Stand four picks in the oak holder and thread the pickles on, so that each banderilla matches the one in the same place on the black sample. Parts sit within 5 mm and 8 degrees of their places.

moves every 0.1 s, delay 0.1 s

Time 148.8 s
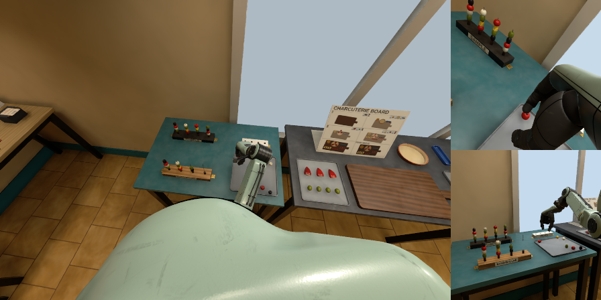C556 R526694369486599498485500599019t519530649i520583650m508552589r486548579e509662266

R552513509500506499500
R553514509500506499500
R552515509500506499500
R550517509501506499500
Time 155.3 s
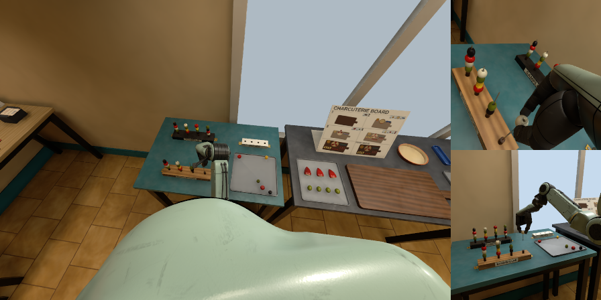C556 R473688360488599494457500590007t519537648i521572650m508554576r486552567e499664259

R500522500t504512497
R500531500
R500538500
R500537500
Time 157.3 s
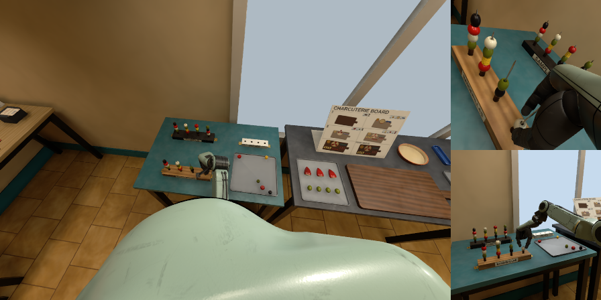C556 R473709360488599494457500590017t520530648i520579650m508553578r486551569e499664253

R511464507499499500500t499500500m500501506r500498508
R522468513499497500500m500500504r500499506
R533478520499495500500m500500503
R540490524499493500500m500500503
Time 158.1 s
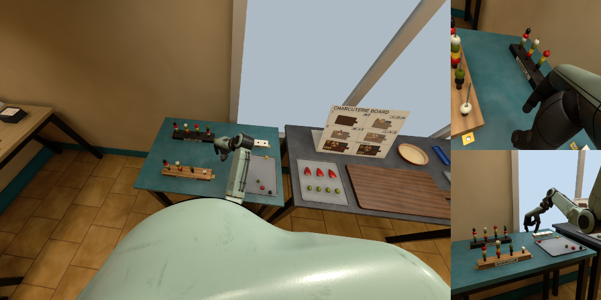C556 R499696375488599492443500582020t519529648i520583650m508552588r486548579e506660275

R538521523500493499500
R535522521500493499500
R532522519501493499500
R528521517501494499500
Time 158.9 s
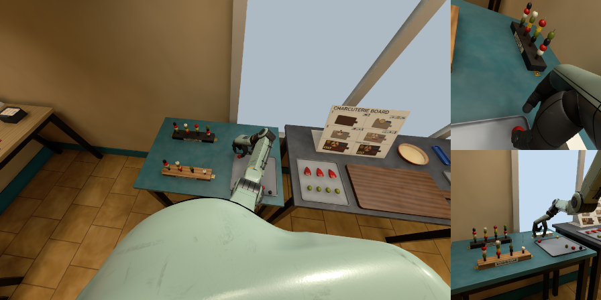C556 R526715392490599489429500570020t519529648i520583650m508552589r486548579e523645301

R504510502501500499500
hold
hold
R500500500
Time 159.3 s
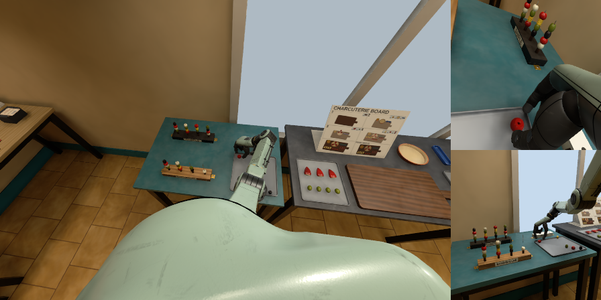C556 R528719393490599490428500570020t519529648i520583650m508552589r486548579e526641305

hold
hold
R499507501
R498513501
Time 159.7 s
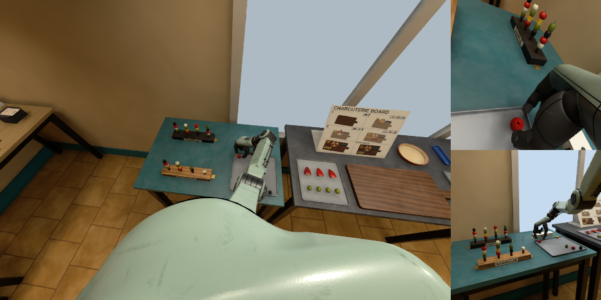C556 R528719393490599490428500570020t519529648i520583650m508552589r486548579e526641305

R499513501
R500510501
R500505500
hold
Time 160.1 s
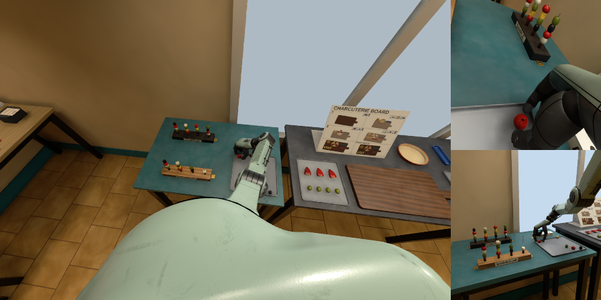C556 R528725393490599490428500570020t519529648i520583650m508552589r486548579e527639307

hold
R500501500t500503500i500495500
R500502500t500506500i501492500
Rt500509500i501489500
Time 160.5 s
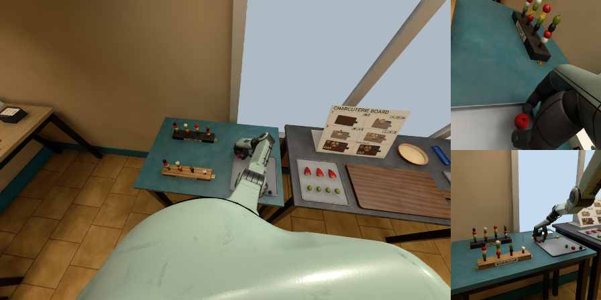C556 R528725393490599490428500570017t519530648i520581650m508552589r486548579e527639307

Rt500510501i501494500
Rt500502500i500498499
R500499500t500502499i501494498m500500499r500500499
R499495500t501506497i502489496m500500496r500500497
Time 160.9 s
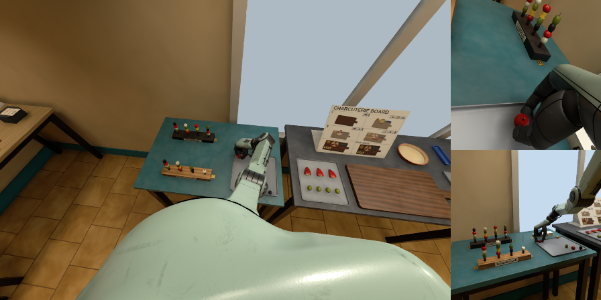C556 R528725393490599490428500570010t519535649i521576650m508552589r486548579e527639308

R499488500t501511496i502487496r500500496
R495480497m500500496
R490473494t501513496m500500496r500500497
R485471490t501512497i502489497m500500496r500500497
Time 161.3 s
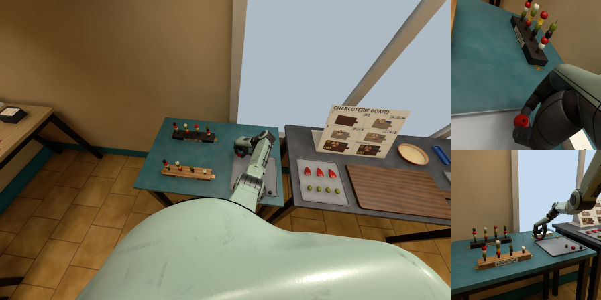C556 R526718392491599490428500570009t520535648i521573649m508553585r486548575e525642304

R480471488m500500496r500501497
R476472486m500500496r500501497
R470472483m500500496r500501497
R465472480
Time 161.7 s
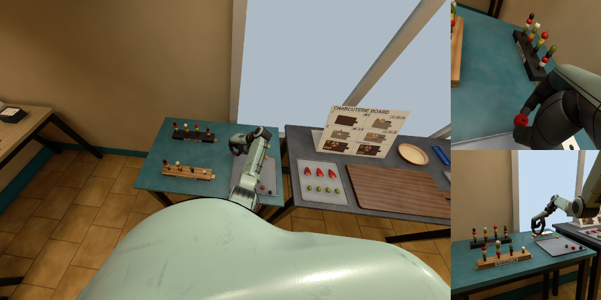C556 R517705387491599491429500570009t520535648i522573650m508553580r486549572e519649295

R461473478m500501497r500501497
R460475478
R459478477
R459480476r500502499
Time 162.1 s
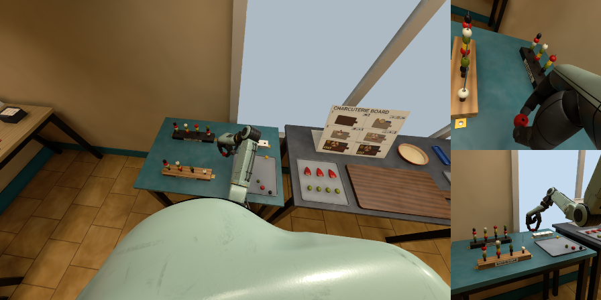C556 R500693377491599491429500570009t520535648i522573650m509554576r486550568e511656285

R459482477
R460485477
R465490480
R472495484
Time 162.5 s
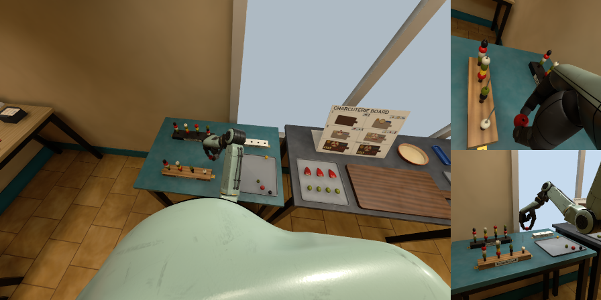C556 R482686367491599491428500570009t520535648i522573650m509554576r486552568e504660276

R481499489
R489502493
R495502497
hold
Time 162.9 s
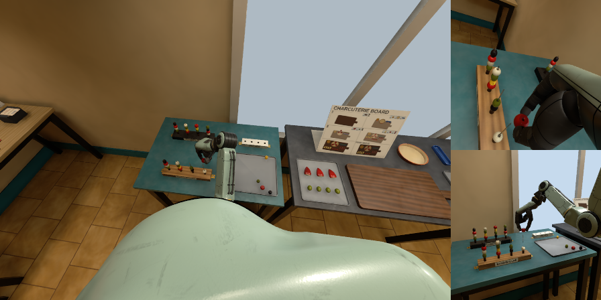C556 R475685363491599490428500570009t520535648i522573650m509554576r486552568e501661271

hold
hold
R497501498
R495503495
R496503495t502512497
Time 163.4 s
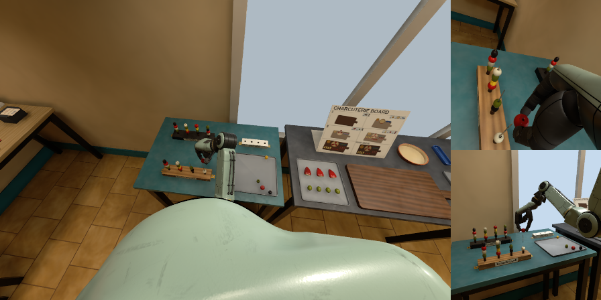C556 R474686362490599490428500570009t520535648i522573650m509554576r486552568e501661271

R498503497
R499506499
R499510500
R500513500
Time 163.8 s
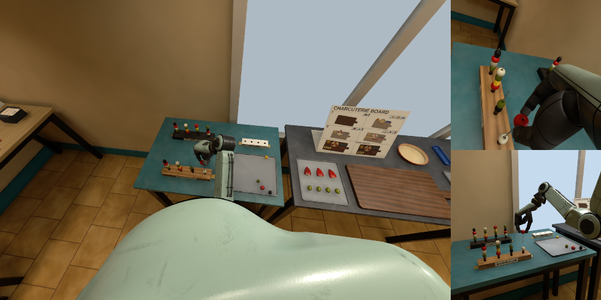C556 R473688361490599490428500570009t520536648i522573650m509554576r486552568e501662269

R500517500
R500525500
R500531500
R500528500
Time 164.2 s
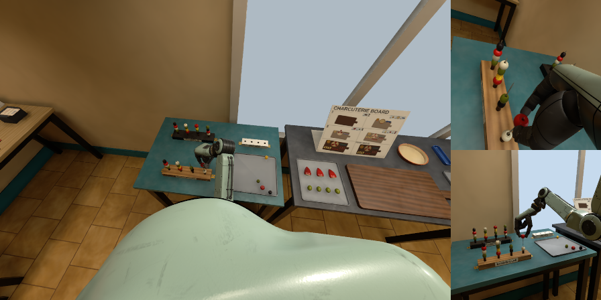C556 R473696361490599490428500570009t520536648i522573650m509554576r486552568e500662266

R500523500
R500516500
R500509500
R500504499
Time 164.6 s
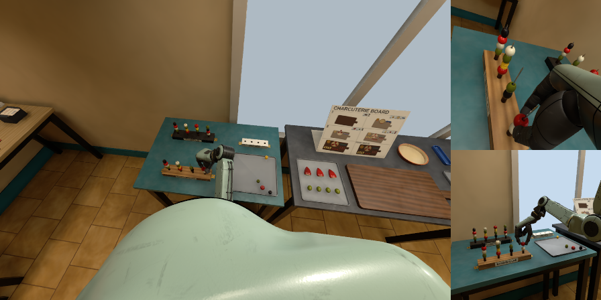C556 R473707361490599490428500570009t520536648i522573650m509554576r486552568e500663264

hold
R500500500
hold
Rt501509498i501491498
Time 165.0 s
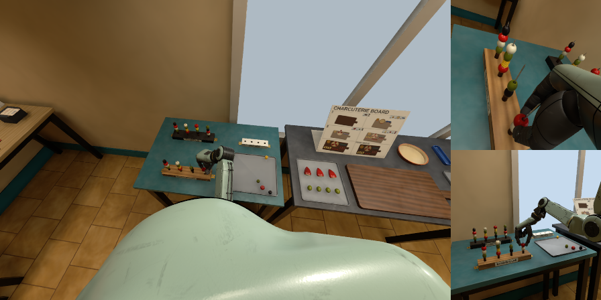C556 R473708361490599490428500570009t520536648i522573650m509554576r486552568e500663264

R500500500t500503499i500497499
R500501500t500499500i500500499
Ri500501500
Rt500499500
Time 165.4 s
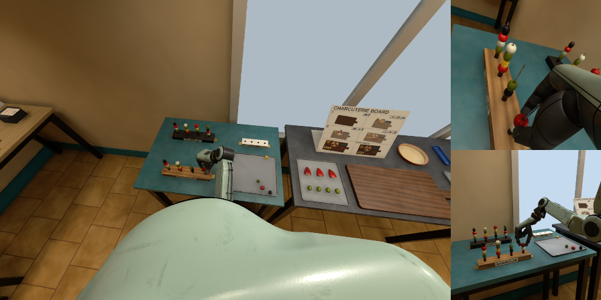C556 R473708361490599490428500570011t520535648i521574650m509554576r486552568e500663264

Ri500501500
R500499500t500497500i500502500
R500493500t500496500i500503500
R501486500t500497500m500500501r500500501
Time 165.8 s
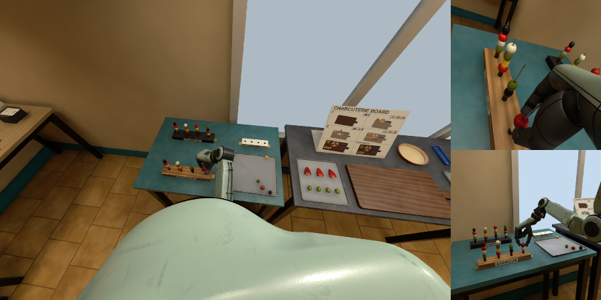C556 R473708361490599490428500570013t520533648i521576650m509554576r486552568e500663264

R505475501500501500500t500499500i499503500m500499506r500498505
R511468503500503500500i499503500m500500507r500497508
R521471507499508500500m499500507r500497508
R529479509499514500500m499500503r500499506
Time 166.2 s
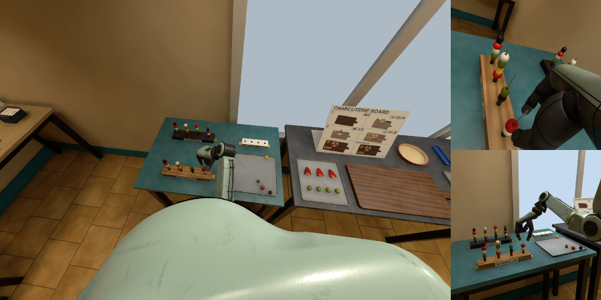C556 R475698361490599491430500571017t520530648i520580650m509553581r486550572e501663265

R529487509500517500500m500500503r500500504
R526493507500518500500m500500503r500500503
R524496507500519500500
R523497507500519500500m500500503
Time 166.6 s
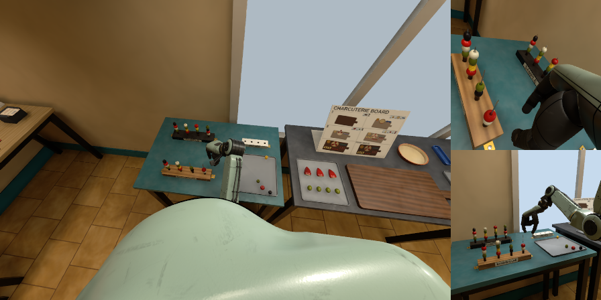C556 R487691365488599493449500586018t520530648i520582650m508553585r486549579e502663265

R523499507500519499500
R523500507500519499500m500500502
R523501506500518499500m500500502
R523502506500518499500
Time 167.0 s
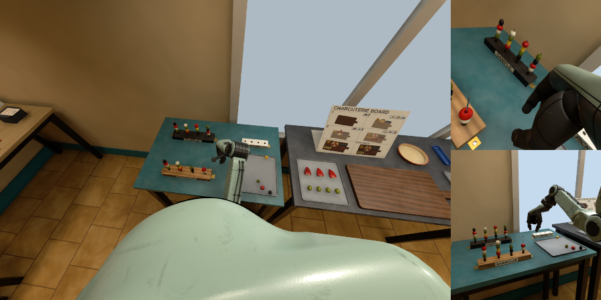C556 R498690368486599496477500597018t520530648i520582650m508553588r486549580e503663263

R522503506500519500500
R522504507500519499500
R523505507501519499500
R523505506501519499500
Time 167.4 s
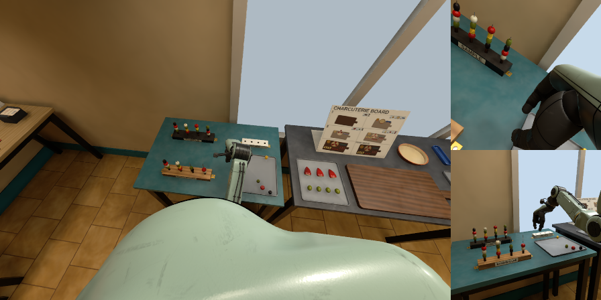C556 R508692372485599500506501600018t520530648i520582650m508553590r486549580e503663261

R523505506500519499500
R522505507500519499500
R522506507500518499500
R522505507500518499500
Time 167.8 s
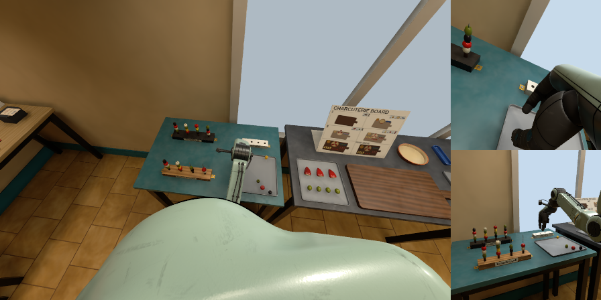C556 R519694375486599505535500594018t520530648i520582650m508553590r486549580e503663262

R522505507500519500500
R522505506500519500500
R522505506500519499500
R522505507500519499500
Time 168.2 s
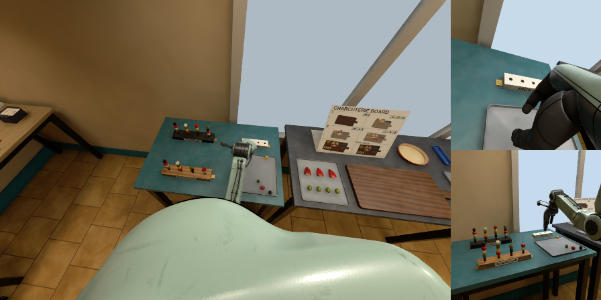C556 R529696378488599508560501580018t520530648i520582650m508553590r486549580e504663265

R522505507500518499500
R522506506500519499500
R522506507500519499500
R521507507499518499500
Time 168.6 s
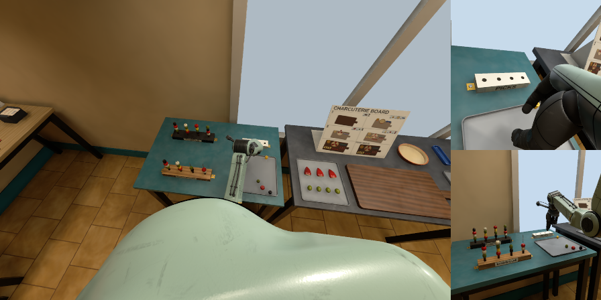C556 R539698381491599512581500559018t520530648i520582650m508553590r486549580e505661271

R521508507499519499500
R521508506500519499500
R521508506500519500500
R521509507500519500500
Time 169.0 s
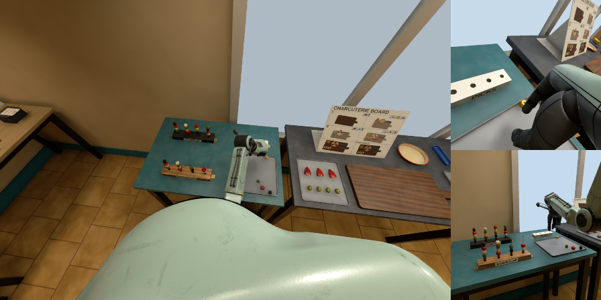C556 R549702384495599513594500533018t520530648i520582650m508553590r486549580e507659279

R521509507500518499500
R521510506500518499500
R523513507500518500500
R525516508499517500500
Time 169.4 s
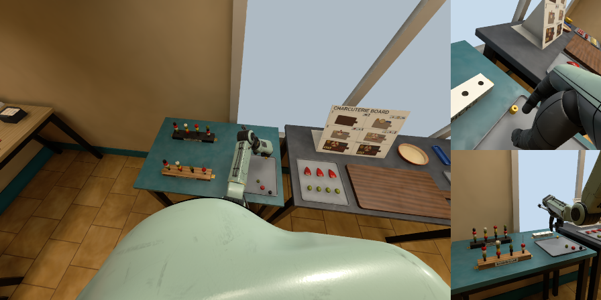C556 R559706387499599514600500505018t520530648i520582650m508553590r486549580e510654289

R525520508499513499500
R522522507500508499500
R513519504
R506513501
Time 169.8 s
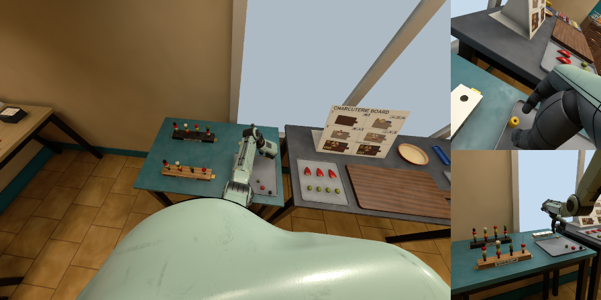C556 R569715390502599513599500485018t520530648i520582650m508553590r486549580e515647301

hold
R500501500
R499500500500500500500
hold
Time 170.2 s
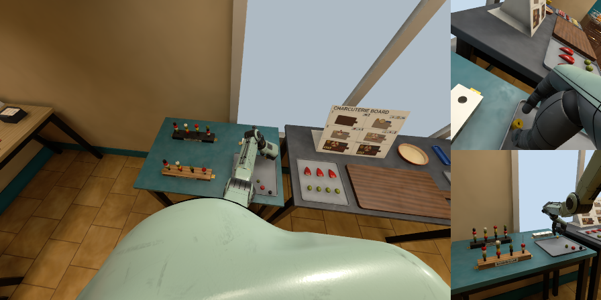C556 R571719391502599514599500484018t520530648i520582650m508553590r486549580e516645303

R500501500i500498500
R501507500t499503501i500496500
R502513500500501500500
R502514500t500504500
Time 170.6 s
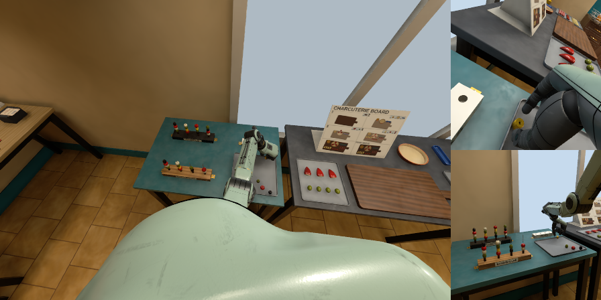C556 R571720391502599514599500484017t520531648i520580650m508553590r486549580e516645303

R501510500t501504499i501495499m500500499
R500505500t500501500i500499500m499500500
Ri500501500
Rm500500501
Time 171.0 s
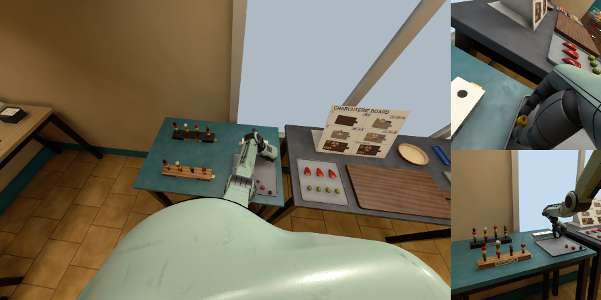C556 R572725391502599513599500483010t520535648i521576650m508553589r486549580e517644305

hold
Rt500502500i500498500
R500501500t500506500i500495500
Rt500506500
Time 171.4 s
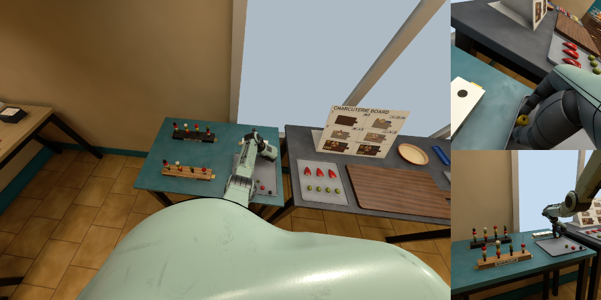C556 R572725391502599513599500483011t520535649i521577650m508553590r486549580e517644305

Rt500506500i501495500
Rt500505500i501495500
Rt500501500i500499500
Rt501505498i501495498m500500498r500500499
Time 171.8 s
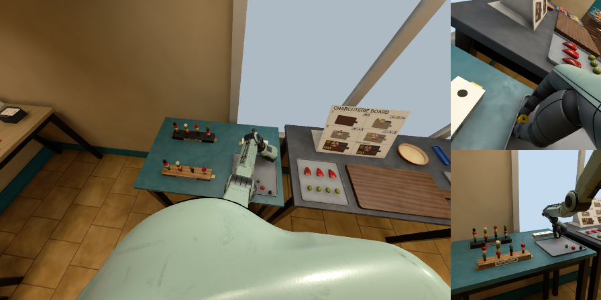C556 R572725391502599513599500483003t519540649i521572651m508553590r486549580e517643305

Rt501510496i501491496m500499496r500500496
Rt502513496i502488496
R499494500m500500496r500500496
R498486499m500500496r500500497
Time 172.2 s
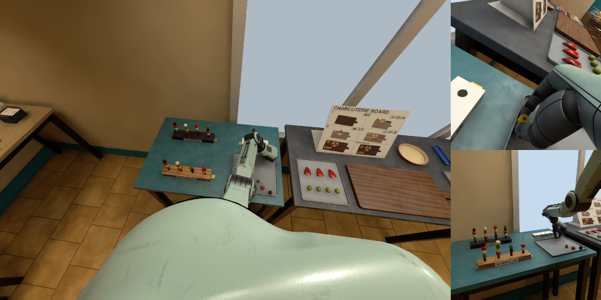C556 R572725391502599513599500483001t519542648i522571650m508552586r486549576e517643305

R491477497501499500500m500500496r500500497
R483470496500497500500m500500496r500501497
R474471493500494500500
R467474491500491500500m500500496r500501497
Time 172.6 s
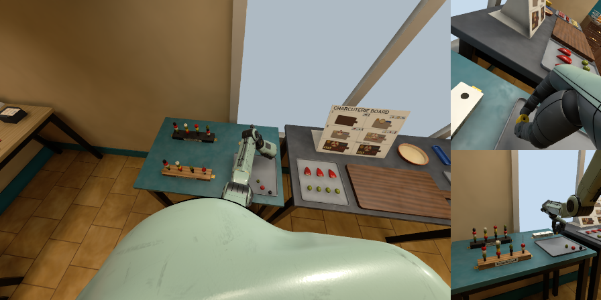C556 R566713390502599514599500487001t519542648i522571650m508553581r486549572e514648299

R461478489499488500500
R455479489499486500500m500500497r500501497
R452481488500484500500m500501497
R450483487500483500500
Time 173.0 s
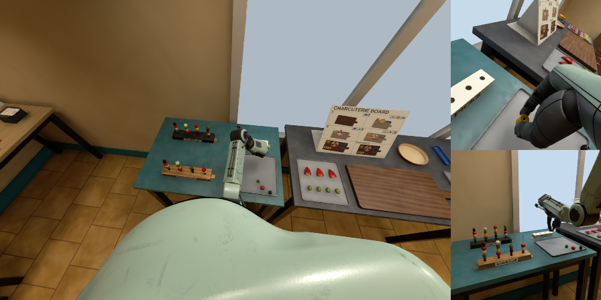C556 R548703385500599514600500506001t519542648i522571650m508553578r486550569e506655287

R449484487499483501500m500501498r500501499
R449485487499483501500
R449486488500483501500
R449487487499483501500
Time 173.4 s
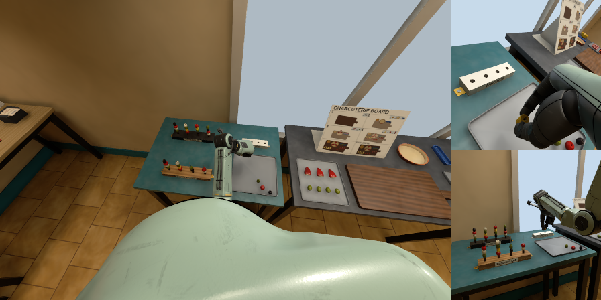C556 R525696379496599514595499531002t519542648i522571650m508554576r486551568e500660275

R449487487499483501500
R448486487500483501500
R448487487500483500500
R448487487499483500500
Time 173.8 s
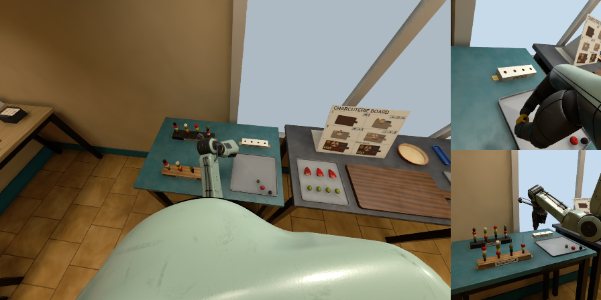C556 R503690373493599512584499554002t519542648i522571650m508554575r486551568e497662266

R448487488499483501500
R448489488499482501500
R448491488499483501500
R448493488500486501500
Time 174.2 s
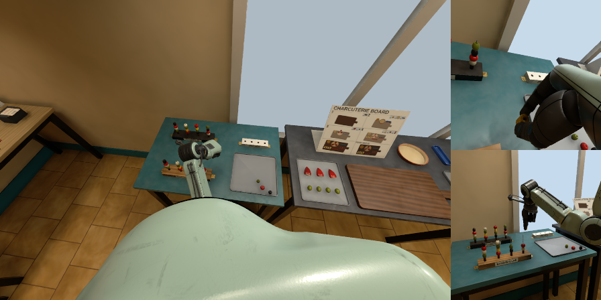C556 R480684367491599509567499574002t519542648i522571650m508554575r486552568e494663262

R451496488500490501500
R458502490499494501500
R468506493499497501500
R480507496
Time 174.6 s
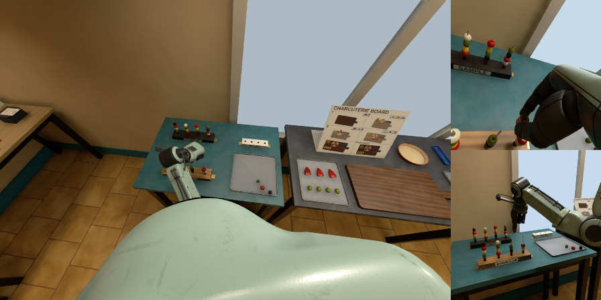C556 R460684362490599508557499582002t519542648i522571650m508554575r486552568e491663262

R490505498t503511497
R497502499500499501500
hold
R500500500
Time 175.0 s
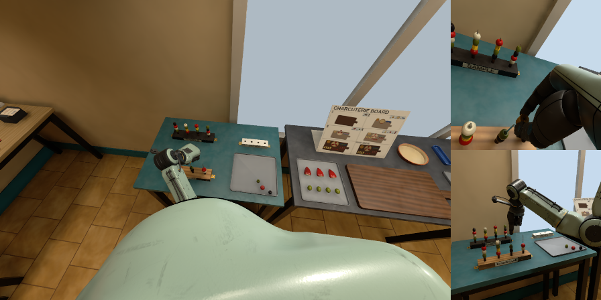C556 R456685361489599508556500583002t520542648i522571650m508554575r486552568e490663261

hold
R499501500
R497503501
R496504501
R497503501
